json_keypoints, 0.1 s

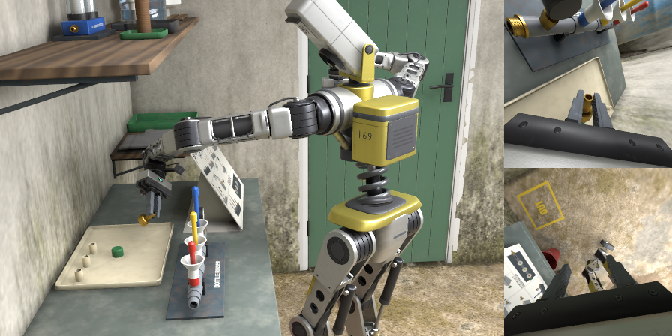R 327 -261 1087, 0 0 -100, -72 -69 0, 66. L 388 498 898, -61 49 -62, -7 75 66, 17. Base. Camera -946 1242 1529, 72 -62 -32, -66 -75 -3
{"right": {"points": [327.0, -261.2, 1207.4, 357.9, -231.1, 1087.4, 295.8, -290.5, 1087.3]}, "left": {"points": [460.8, 439.2, 973.2, 386.5, 511.8, 910.4, 389.0, 484.3, 886.4]}, "base": [0.0, 0.0, 0.000]}

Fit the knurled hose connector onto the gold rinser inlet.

{"right": {"points": [326.9, -261.0, 1207.6, 357.7, -230.8, 1087.7, 295.6, -290.3, 1087.6]}, "left": {"points": [467.0, 430.6, 975.0, 388.0, 484.6, 901.9, 394.3, 471.1, 888.0]}}
